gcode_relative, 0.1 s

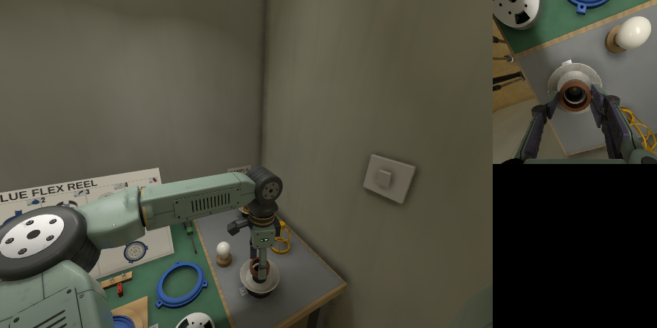R 513 -316 85, 0 0 -100, 86 -51 0, 54. Base. Camera 230 -56 534, 74 -56 -37, -60 -80 0

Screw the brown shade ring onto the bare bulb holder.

G91 G1 X0.0 Y0.1 Z-5.6 A0.0 B0.0 C0.0 S48.6
